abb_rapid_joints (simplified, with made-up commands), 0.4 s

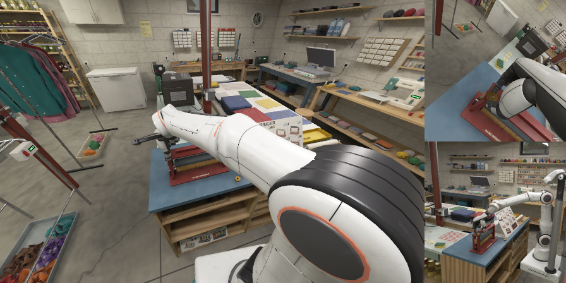R joints -30 -3 111 -23 40 9, 556 278 201, 4 1 -100, 95 32 4, 11, tips 23 43 176, 22 87 178, 10 63 89, -14 60 80, -31 59 73. Torso joints 457. Base. Camera 26 143 676, 77 -13 -62, -16 -99 0
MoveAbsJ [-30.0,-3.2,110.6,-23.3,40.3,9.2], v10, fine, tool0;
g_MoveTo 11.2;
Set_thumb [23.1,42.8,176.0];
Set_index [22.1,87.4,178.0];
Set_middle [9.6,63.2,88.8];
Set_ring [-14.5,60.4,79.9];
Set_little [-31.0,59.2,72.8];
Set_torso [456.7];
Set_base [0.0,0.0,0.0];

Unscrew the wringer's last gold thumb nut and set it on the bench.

MoveAbsJ [-30.0,-3.2,110.6,-23.2,40.3,9.2], v10, fine, tool0;
g_MoveTo 13.0;
Set_thumb [23.0,41.8,176.0];
Set_index [21.7,89.0,178.2];
Set_middle [9.6,62.4,88.7];
Set_ring [-14.4,59.6,79.7];
Set_little [-31.2,59.3,73.6];
Set_base [-0.2,0.1,0.0];
